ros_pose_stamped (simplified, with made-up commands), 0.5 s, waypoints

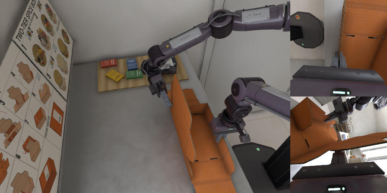R 596 -155 974, -21 96 -19, 19 23 96, 0. L 427 1 903, 8 0 -100, 100 -1 8, 2. Base. Camera 748 373 1653, -7 -65 -75, -99 16 -5
right_pose: {position: {x: 0.5960, y: -0.1547, z: 0.9741}, orientation: {x: -0.008, y: -0.770, z: -0.622, w: 0.141}}
right_gripper: {position: 0.0000}
left_pose: {position: {x: 0.4269, y: 0.0005, z: 0.9027}, orientation: {x: 0.709, y: 0.704, z: 0.027, w: 0.027}}
left_gripper: {position: 0.0025}
base: {forward: 0.0000, left: 0.0000, turn_left: 0.000}

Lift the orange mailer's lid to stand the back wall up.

right_pose: {position: {x: 0.5259, y: -0.1543, z: 0.9515}, orientation: {x: -0.042, y: -0.836, z: -0.538, w: 0.102}}
right_gripper: {position: 0.0050}
left_pose: {position: {x: 0.4072, y: 0.0017, z: 0.8935}, orientation: {x: 0.673, y: 0.677, z: 0.213, w: 0.208}}
left_gripper: {position: 0.0005}
base: {forward: 0.0004, left: 0.0003, turn_left: 0.000}
